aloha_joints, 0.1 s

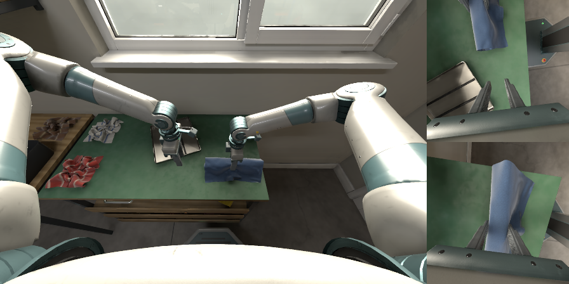R joints 84 27 -114 114 -106 69 2, 494 -99 43, -1 0 -100, -100 2 1, 49. L joints 104 32 -125 126 83 -61 2, 466 151 131, -1 -1 -100, -100 1 1, 39. Torso joints 772. Base. Head 0 52. Camera 132 0 690, 61 0 -79, 0 -100 0
[1.807, 0.567, -2.177, 2.203, 1.449, -1.065, 0.027, 0.30, 1.475, 0.472, -1.984, 1.982, -1.845, 1.198, 0.027, 0.39, 0.772, 0.000, 0.000, 0.000, 0.001, 0.908]

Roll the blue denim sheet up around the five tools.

[1.807, 0.567, -2.177, 2.204, 1.448, -1.064, 0.027, 0.30, 1.478, 0.473, -1.982, 1.985, -1.841, 1.201, 0.028, 0.31, 0.772, 0.000, 0.000, 0.000, 0.004, 0.907]
